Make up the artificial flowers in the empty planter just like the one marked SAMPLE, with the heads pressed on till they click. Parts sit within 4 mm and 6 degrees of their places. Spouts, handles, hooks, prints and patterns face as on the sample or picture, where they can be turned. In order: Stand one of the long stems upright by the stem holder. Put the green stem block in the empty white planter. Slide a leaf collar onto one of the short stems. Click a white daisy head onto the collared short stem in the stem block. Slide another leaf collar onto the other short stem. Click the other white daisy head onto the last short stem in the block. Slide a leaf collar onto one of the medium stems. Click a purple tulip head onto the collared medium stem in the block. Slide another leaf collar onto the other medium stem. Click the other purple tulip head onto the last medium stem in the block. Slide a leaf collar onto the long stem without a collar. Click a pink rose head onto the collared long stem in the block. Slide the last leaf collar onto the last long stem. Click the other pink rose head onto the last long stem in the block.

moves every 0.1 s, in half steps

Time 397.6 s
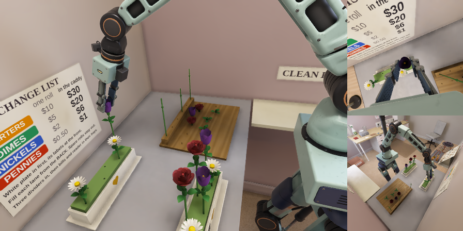C533 R437585406462591518545501589034e543488374

hold
hold
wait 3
R500502500501500499500
R499504501
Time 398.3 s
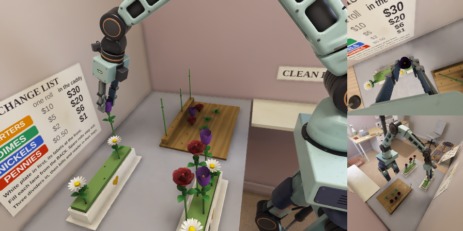C533 R437585406463591518545501589034e542488374

R499506501501500496500
R499506501
R499506501503500497500
R499506501
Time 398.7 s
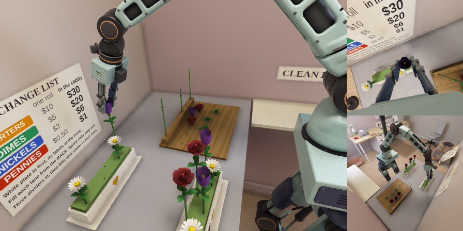C533 R437587407465592520545498589034e541489374

R500506500
R500508500
R500510500
R499512499
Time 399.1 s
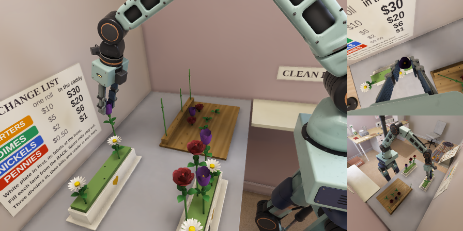C533 R437588407464591520545498589034e540490373

R499514499
R501518499
R499514501
R500508500
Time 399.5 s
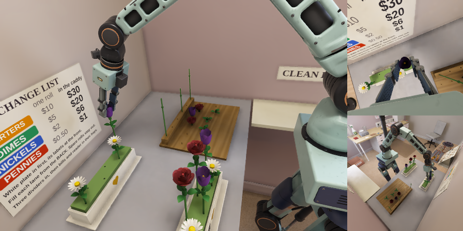C533 R437591407465592520545498589034e539490374

R500510500
R499510499
R499510499
R500510500
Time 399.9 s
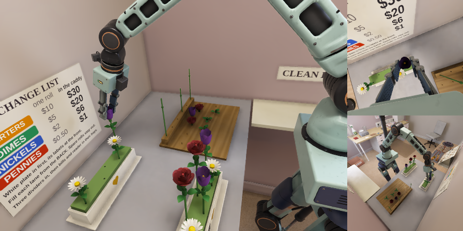C533 R437593407465592520545498589034e538491374

R500510500
R500510500
R500510500
R500510500
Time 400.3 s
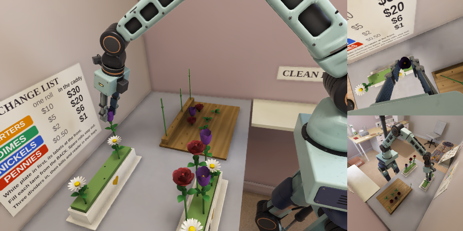C533 R437595407465592520545498589034e538492374

R501510501
R501510501
R501510501
R501510501
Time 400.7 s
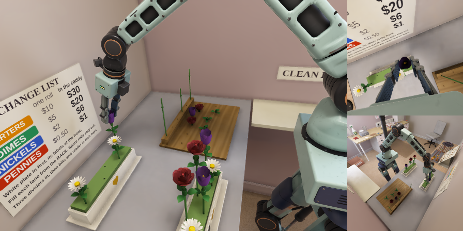C533 R437598407465592520545498589034e537492374

R501510501
R501508501
R503510500
R501514499
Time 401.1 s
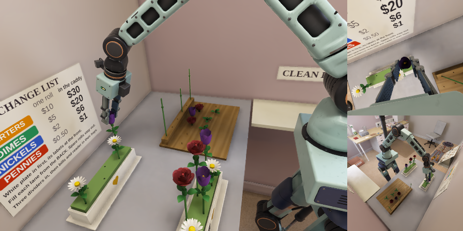C533 R437598407464591520545498589034e537493374

R501514499
hold
hold
R501508501499500496500
R501502501497500494500e500506514
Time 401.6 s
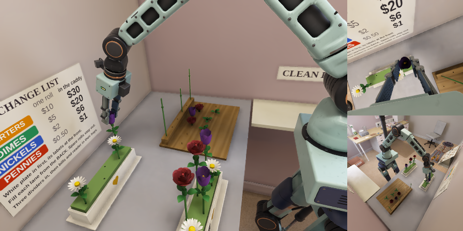C533 R437598407465592520545498589034e537493374

hold
R500502500499500499512
R501502499
hold
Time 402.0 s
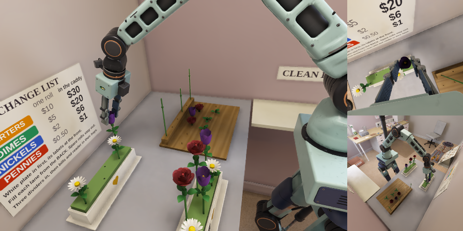C533 R437598407466592519545499589045e537493376

hold
hold
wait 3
R500484500
R500466500
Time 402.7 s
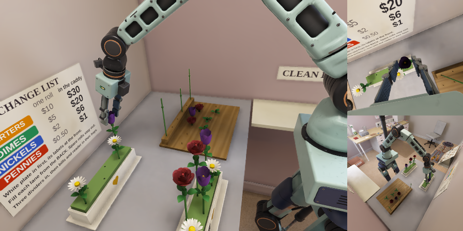C533 R437597407466592519545498589046e537493376

R503450500
R510444504499500499473
R531444520499498496500
R556452537497498494500
